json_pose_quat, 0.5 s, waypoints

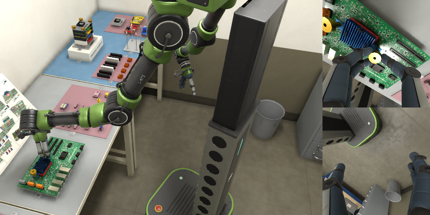R 294 -378 799, -26 18 -95, 83 -46 -31, 126, tips 0 -75 146, 12 74 147, -12 74 147. L 518 488 939, -13 10 -99, 74 -66 -16, 12, tips 0 15 144, 12 -15 146, -12 -13 146. Base. Camera -332 883 2000, 39 -60 -70, -83 -56 2
{"right": {"position": [0.294, -0.378, 0.799], "rotation": [0.145, -0.853, -0.497, 0.066], "gripper": 0.126, "thumb": [0.000, -0.075, 0.146], "index": [0.012, 0.074, 0.147], "middle": [-0.012, 0.074, 0.147]}, "left": {"position": [0.518, 0.488, 0.939], "rotation": [0.072, -0.909, -0.408, 0.036], "gripper": 0.012, "thumb": [0.000, 0.015, 0.144], "index": [0.012, -0.015, 0.146], "middle": [-0.012, -0.013, 0.146]}, "base": [0.000, 0.000, 0.000]}

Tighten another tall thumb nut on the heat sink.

{"right": {"position": [0.293, -0.378, 0.799], "rotation": [0.145, -0.853, -0.497, 0.065]}, "left": {"position": [0.515, 0.489, 0.941], "rotation": [0.079, -0.980, 0.184, -0.010], "gripper": 0.000, "thumb": [0.000, -0.008, 0.132], "index": [0.012, 0.003, 0.138], "middle": [-0.012, 0.004, 0.138]}}
